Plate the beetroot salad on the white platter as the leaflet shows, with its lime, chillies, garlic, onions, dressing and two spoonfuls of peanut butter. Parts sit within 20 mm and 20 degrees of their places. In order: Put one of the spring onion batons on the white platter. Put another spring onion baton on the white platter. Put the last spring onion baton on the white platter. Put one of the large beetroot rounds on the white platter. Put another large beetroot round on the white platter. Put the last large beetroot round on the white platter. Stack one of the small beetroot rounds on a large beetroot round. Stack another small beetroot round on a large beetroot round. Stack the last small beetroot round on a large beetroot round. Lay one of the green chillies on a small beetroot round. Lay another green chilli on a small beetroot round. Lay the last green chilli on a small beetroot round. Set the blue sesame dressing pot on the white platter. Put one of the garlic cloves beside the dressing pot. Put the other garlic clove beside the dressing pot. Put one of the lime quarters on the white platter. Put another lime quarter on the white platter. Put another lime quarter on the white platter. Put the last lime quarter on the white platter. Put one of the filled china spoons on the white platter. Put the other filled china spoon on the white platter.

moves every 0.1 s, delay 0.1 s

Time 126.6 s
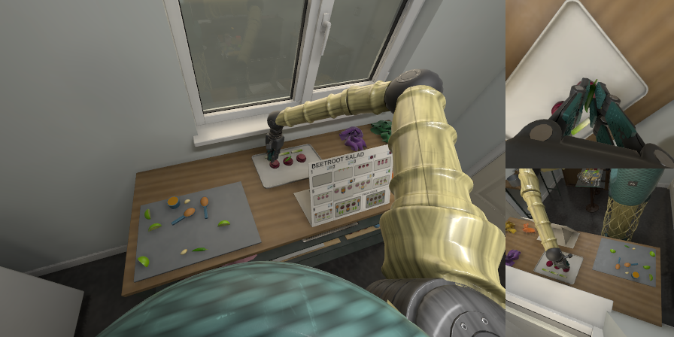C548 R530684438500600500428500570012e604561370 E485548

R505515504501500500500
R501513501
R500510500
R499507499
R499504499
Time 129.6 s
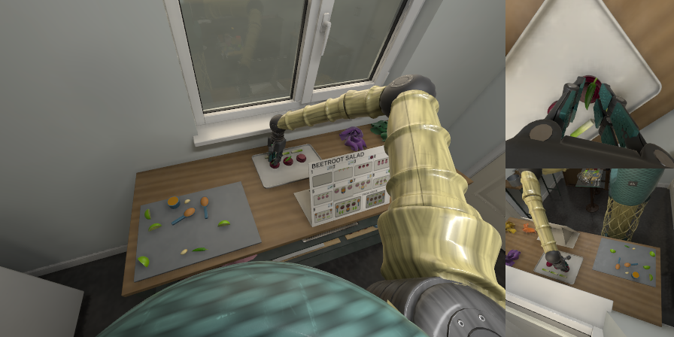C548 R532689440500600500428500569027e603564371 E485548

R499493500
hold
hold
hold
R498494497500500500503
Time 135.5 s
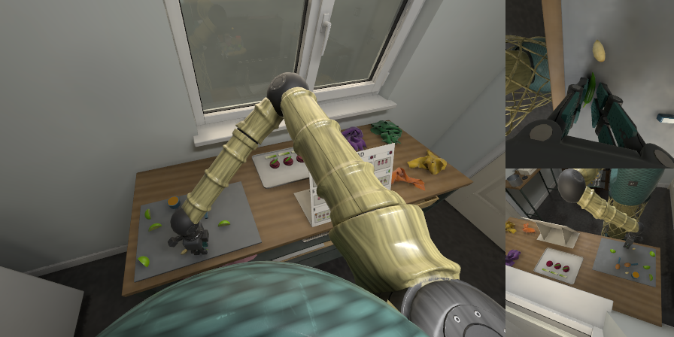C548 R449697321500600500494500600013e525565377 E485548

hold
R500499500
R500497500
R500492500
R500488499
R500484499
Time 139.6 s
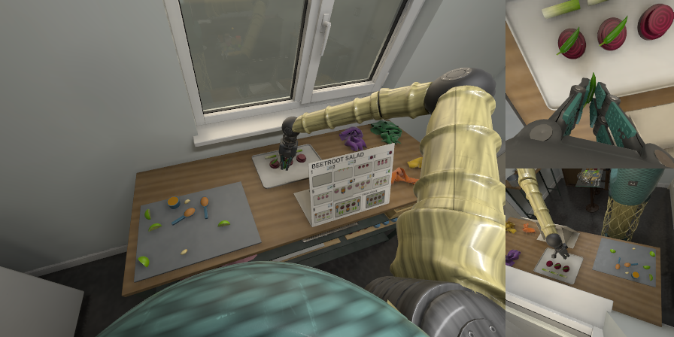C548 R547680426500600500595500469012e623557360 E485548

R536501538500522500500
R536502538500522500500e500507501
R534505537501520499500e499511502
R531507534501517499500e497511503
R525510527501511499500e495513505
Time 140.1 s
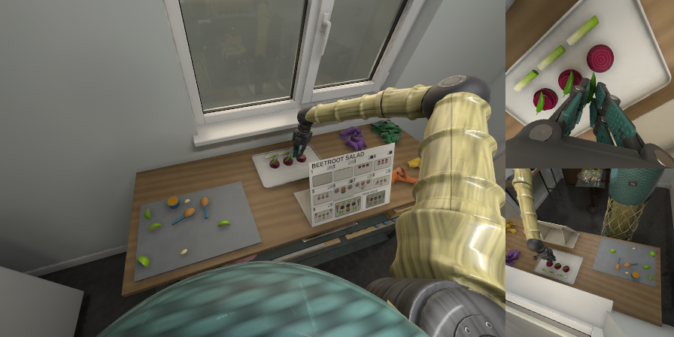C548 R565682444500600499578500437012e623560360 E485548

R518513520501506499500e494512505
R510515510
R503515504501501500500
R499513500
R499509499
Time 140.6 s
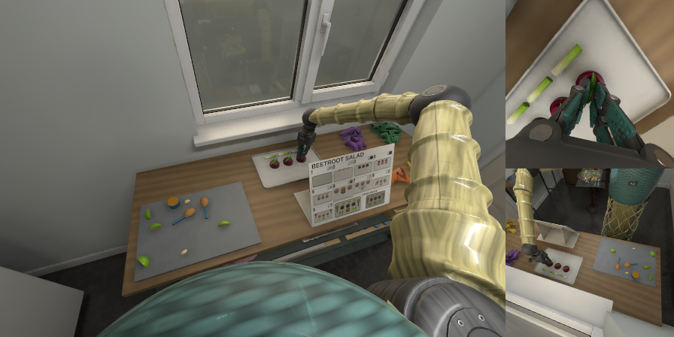C548 R572690452500600500572500430012e620567363 E485548

R499507499
R499504500
hold
hold
hold
R500501499500500500510
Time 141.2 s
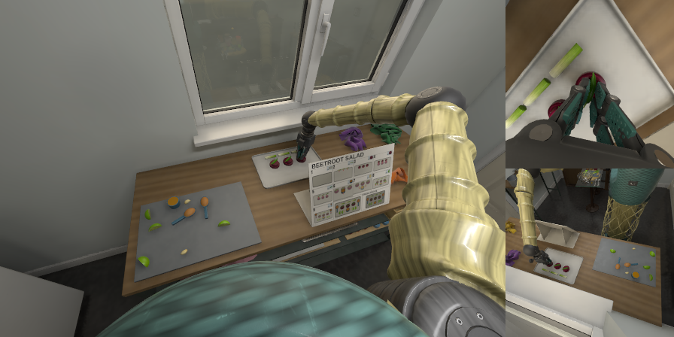C548 R572692452500600500572500431012e619568363 E485548

R500501499500500500504
hold
hold
R499498499
hold
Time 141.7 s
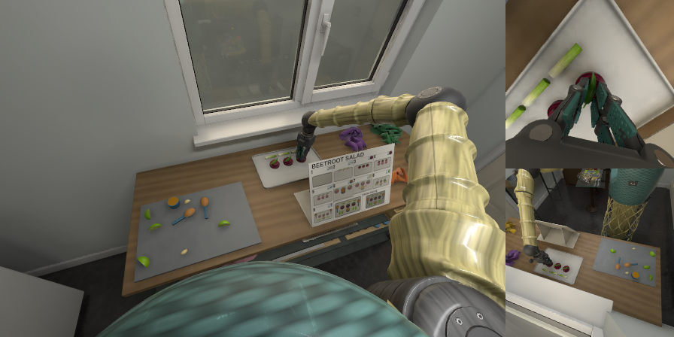C548 R572692452500600500572500431016e619568363 E485548

R499496500500499500511
R500494500
R500492500500500500500
R500491499
R499490499
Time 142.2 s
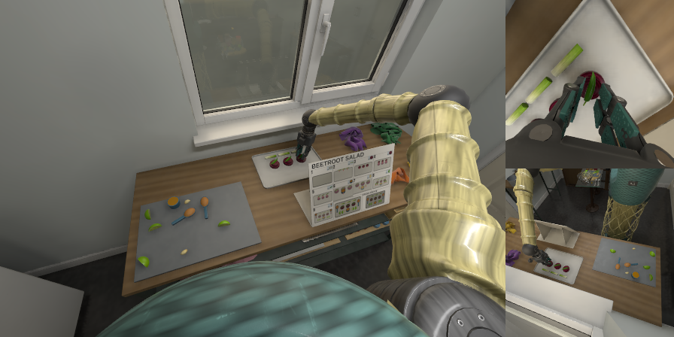C548 R572689452500600500572500431027e620566363 E485548

hold
R499497500
hold
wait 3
R498499499
hold
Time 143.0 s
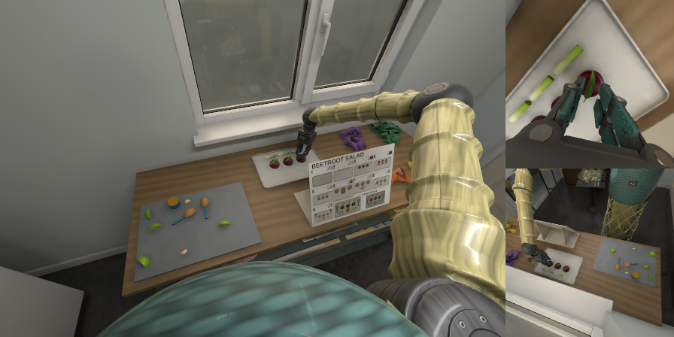C548 R572688452500600500572500431027e620565362 E485548

hold
hold
R497494498500500500511e503500498
R493488496500500500513
R485486492
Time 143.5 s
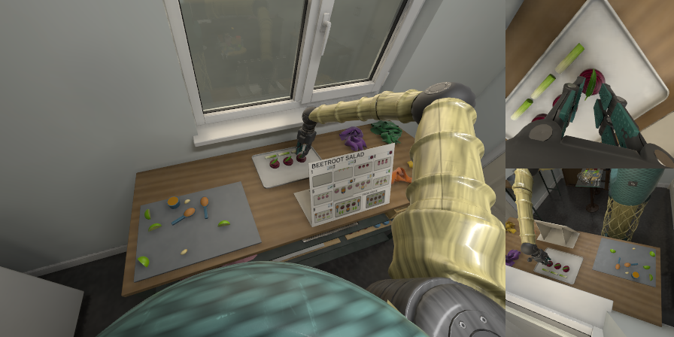C548 R570685451500600500572500431039e621564361 E485548

R476487488500500500509
R465490484e493490503
R457492480500500500509e490491505
R453495478e484490508
R451497477499500500510e481491509
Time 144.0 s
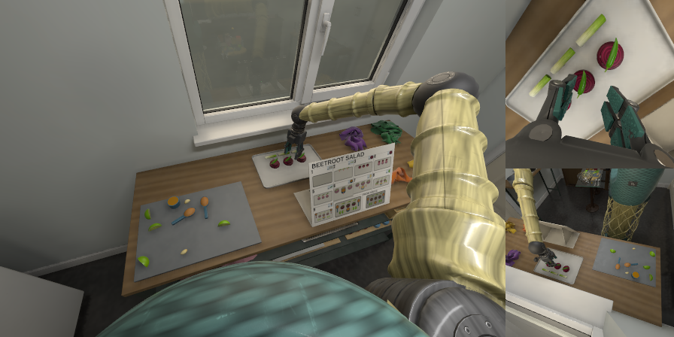C548 R554680443500600500572500431056e618559363 E485548

R449499476e479494510
R450499476500500500509e478493510
R451499477e475494511
R450499477500500500505e473494511
R450499477e471495511
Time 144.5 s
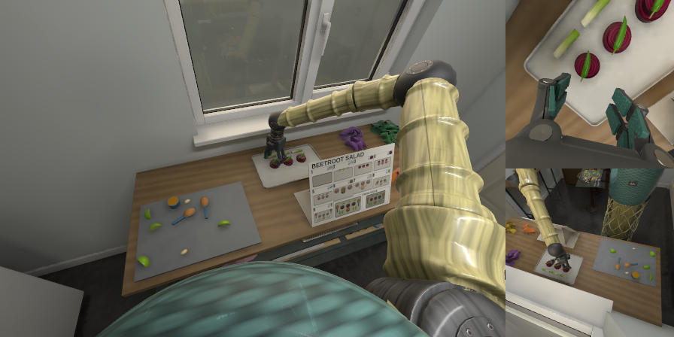C548 R524680429500600500572500431076e603554370 E485548

R451499477e471495510
R451499477e470497510
R450500476e467497510
R451500477e466497509
R450500477e463499509
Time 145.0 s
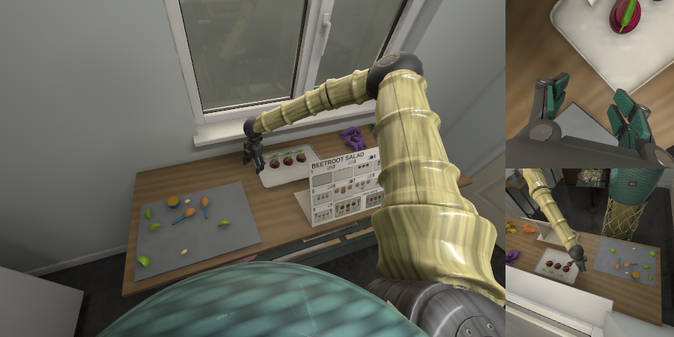C548 R497680417500600500572500431077e585552375 E485548

R450500477e463500508
R451500477e462500507
R451500476e460501506
R450499476e461499504
R450499477e459501503
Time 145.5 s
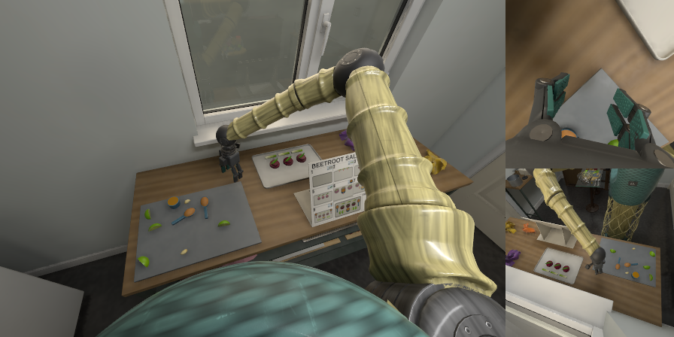C548 R470680404500600500572500431077e563552378 E485548

R451499478e459502502
R451500477e458504501
R451500477500500500500e458503499
R450500477e458506498
R450500477e457505496
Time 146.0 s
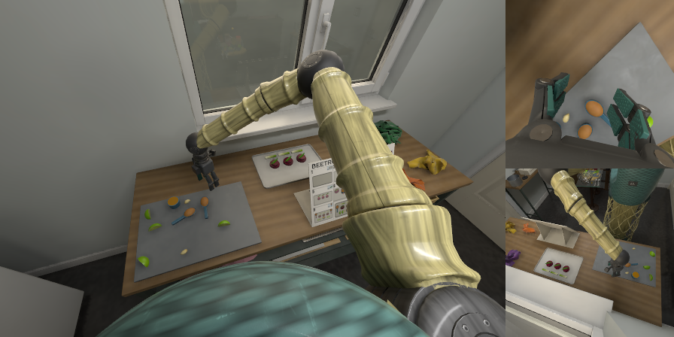C548 R445680393501600500572500431077e545553378 E485548

R451501477e456504494
R451501477e457507493
R452503478e458510492
R456505479e461510491
R464508483e468511492
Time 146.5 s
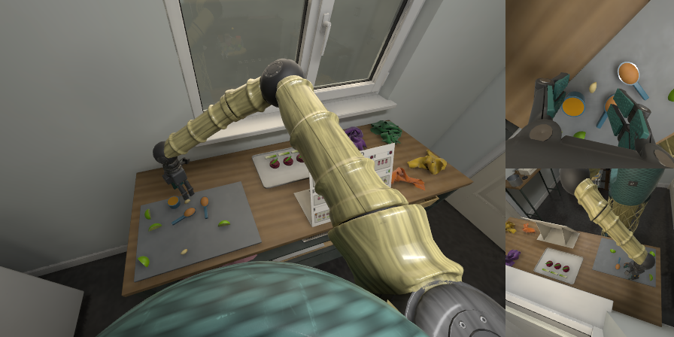C548 R417681379501600500572499431077e517558374 E485548

R472509487e475510493
R481511491e482511495
R488512494e489511497
R494511498
R498509499
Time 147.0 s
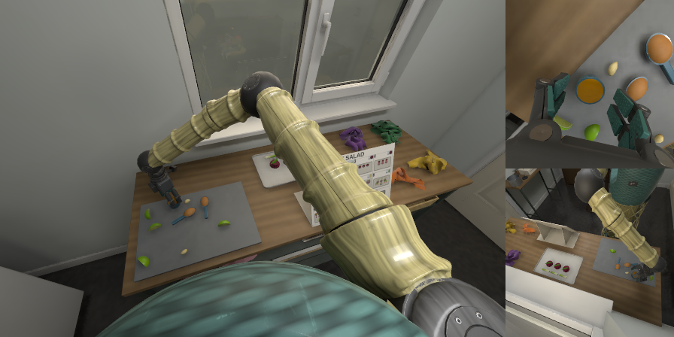C548 R407687375500600500572499431077e508563371 E485548

R500505499
hold
R500500500
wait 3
R501500500
hold
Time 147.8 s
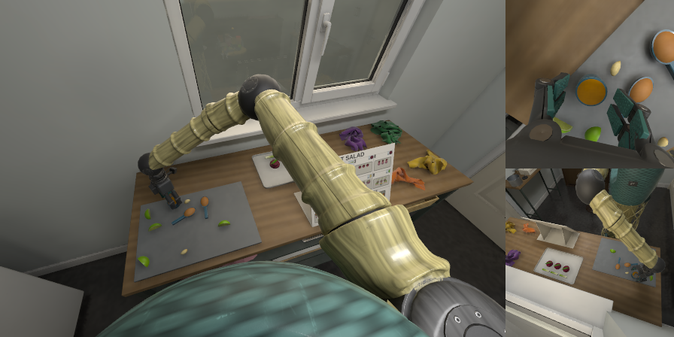C548 R407689374500600500572500431077e507564371 E485548

hold
R500500500
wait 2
R501504500
R501509499
R501511499
R500510500
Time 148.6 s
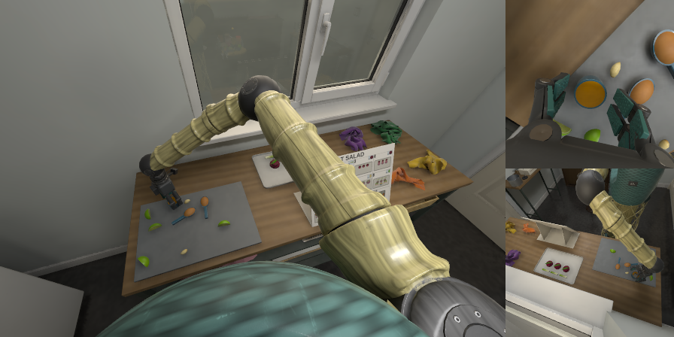C548 R407691374500600500572500431077e506565371 E485548

R499509500e500507500
R499507499e501509501
R500504499e500503500
hold
hold
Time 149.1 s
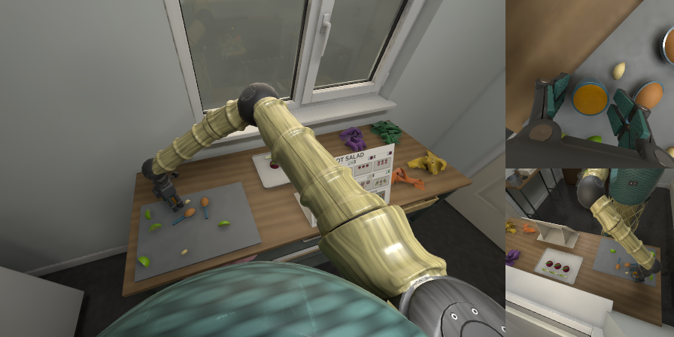C548 R407696374500600500572500431077e506569371 E485548

R500499500500500500473
hold
hold
hold
hold
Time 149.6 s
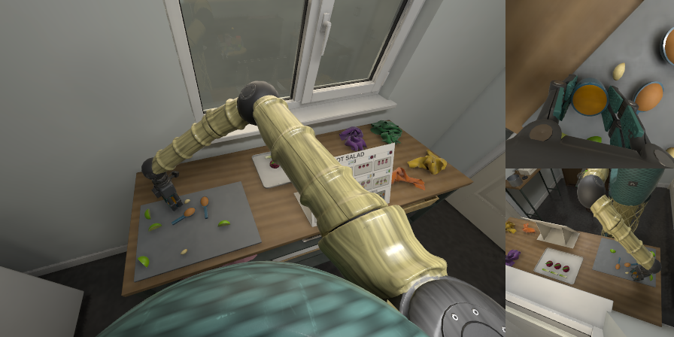C548 R407695374500600500572500431054e506569371 E485548

R500498500
R500496500
R500491500
R500486499
R500482500e505489501
R500482500e505490501
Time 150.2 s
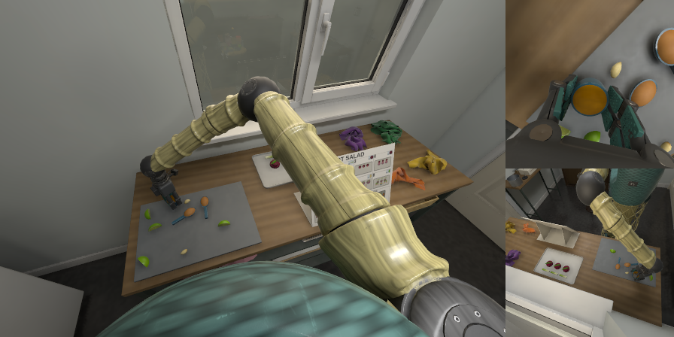C548 R407690374500600500572500431054e506566371 E485548

R500486500e504493501
R500490500
hold
hold
R500499500
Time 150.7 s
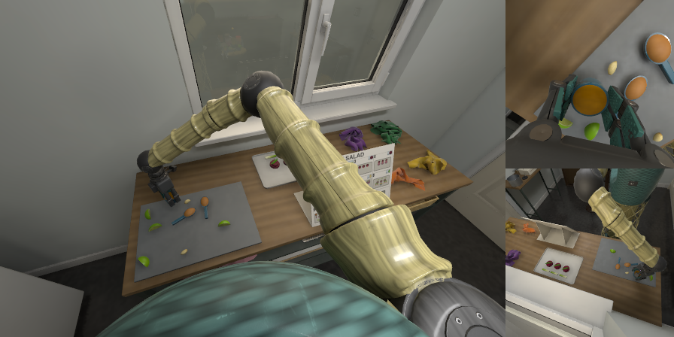C548 R407685374500600500572500431054e508562372 E485548

hold
R501498500
R504495501
R510491503
R520490507500499500500
R531491510500498500500e529490508
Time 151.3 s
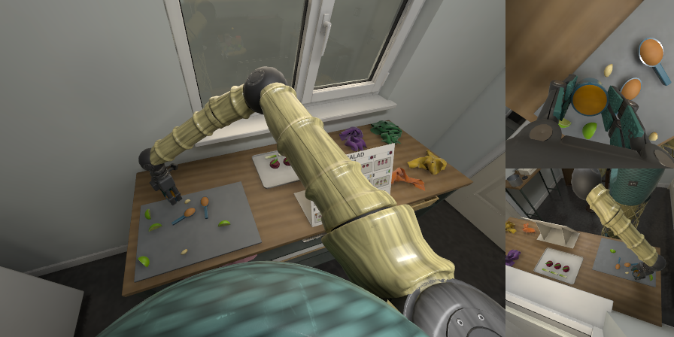C548 R412682376500600500573500431054e512558373 E485548

R542493514500497500500e539490510
R548495516499497500500e541489509
R550497517499497500500e543490508
R549499516500496499500e544494507
R549499517500496499500e543494505
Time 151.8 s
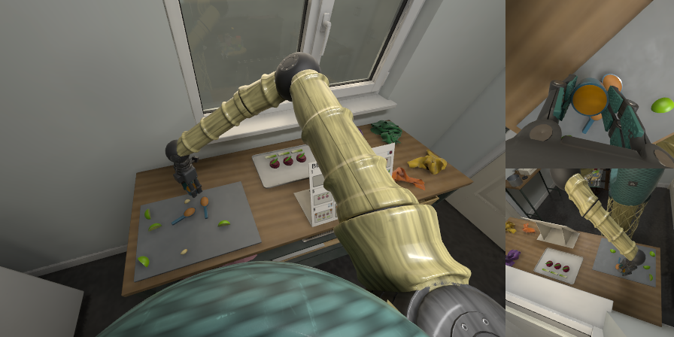C548 R434680384499600500576501435054e530554377 E485548

R550500517500496499500e544496504
R549499517500496500500e544496502
R550499516499496500500e544495500
R549499516499496499500e542497499
R548499517500496499500e543496497
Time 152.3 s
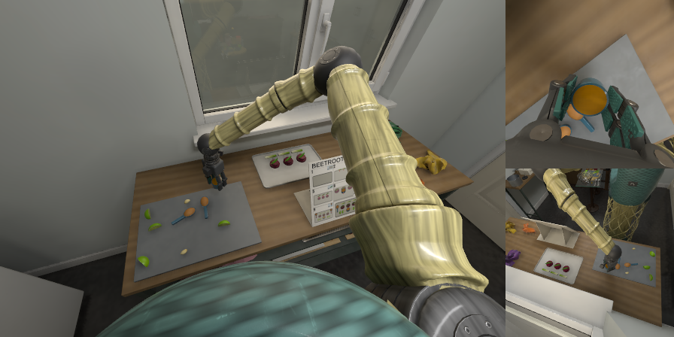C548 R461680393500600500581500442054e555551378 E485548

R549500516500496500500e541498496
R550500517500496500500e543498494
R550499517500496500500e542499493
R549500516500496499500e540500492
R548499517500496500500e540499490
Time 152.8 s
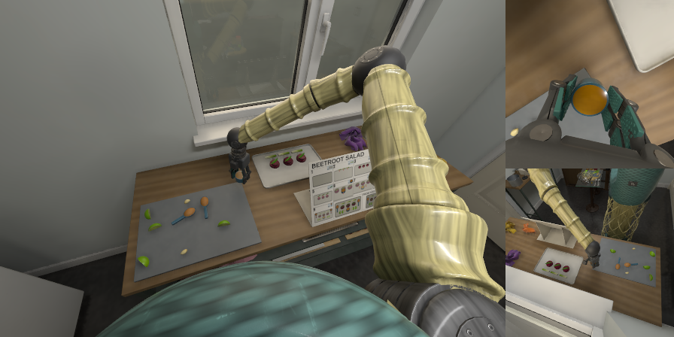C548 R491680404500600500586500449054e583550375 E485548

R549499517500496500500e539500489
R550499517500496499500e539502488
R549499516500496499500e537502487
R549500517500496500500e536502486
R548499517500496500500e533502486
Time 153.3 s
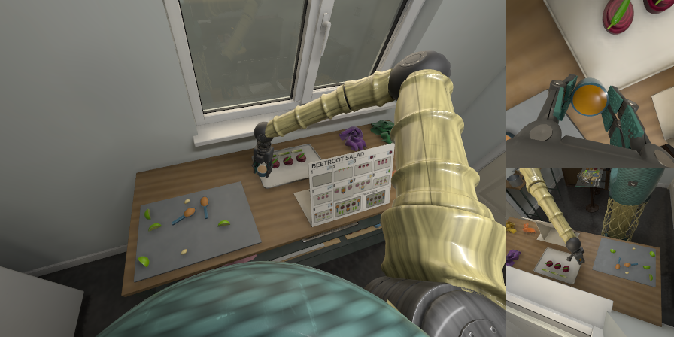C548 R516680412500600500589500455054e600551370 E485548

R549499517500497500500e533504485
R548500516500497500500e531505485
R549502516500496499500e529506485
R548505517500496499500e526507486
R545509516501497500500e521510489
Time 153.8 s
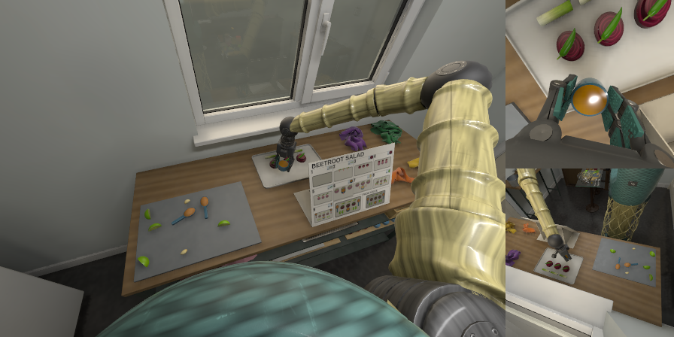C548 R546681423500600499593500462054e621554360 E485548

R539513514501497500500e517511491
R526518508e508512497
R512521504e500512502
R503520502
R499516500
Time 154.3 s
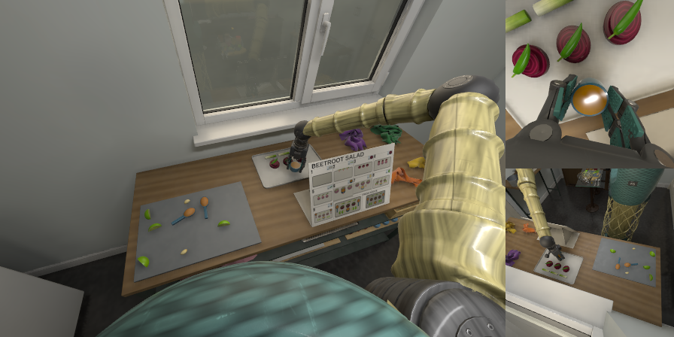C548 R559690427500600500594500465054e626559358 E485548

R499512499
R500509499
R499505500
R499503499500500500512
hold
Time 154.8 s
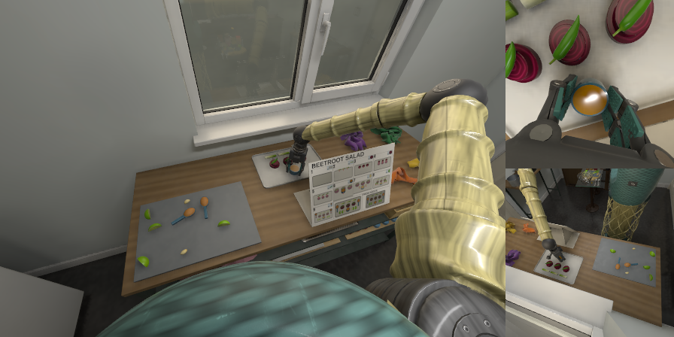C548 R558696427500600500594500465054e623562360 E485548

hold
hold
hold
hold
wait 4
R499493499
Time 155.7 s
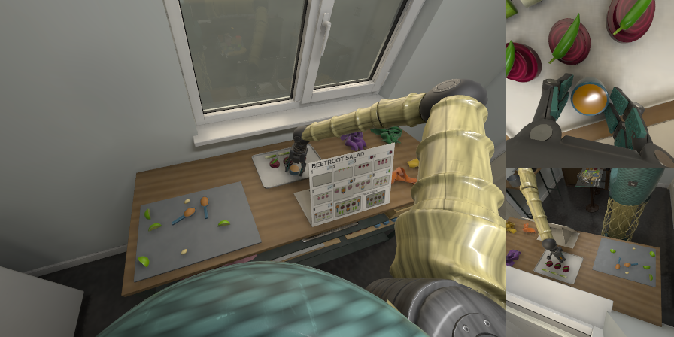C548 R559696427500600500594500465066e623562360 E485548

R499486499500500500495
R499477500e506491495
R496473499500499500492e507490494
R482473493500493500500e500488498
R466477488500486500494e489487505
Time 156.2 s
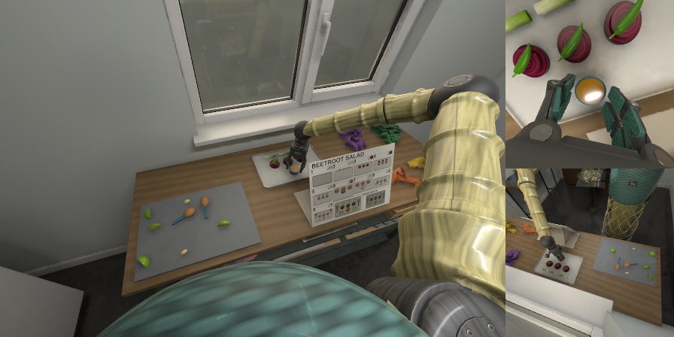C548 R558688427500600500594500465057e626558358 E485548

R455484484500479499500e482490510
R450491483500474499494e477493513
R449496481499471500500e473496515
R450498482499471501494e472498515
R450499482500471501500e471500515
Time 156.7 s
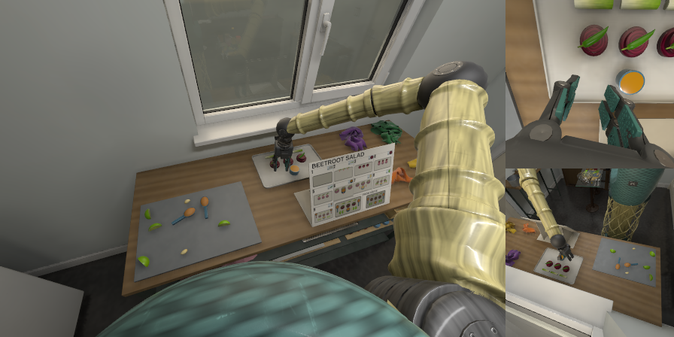C548 R535680418500600500600500506046e616553363 E485548

R449499481500471500500e469500515
R449499482500471500500e466500515
R450500482500471500500e465501514
R449500482500471501500e465501513
R450500482500471501497e464501512
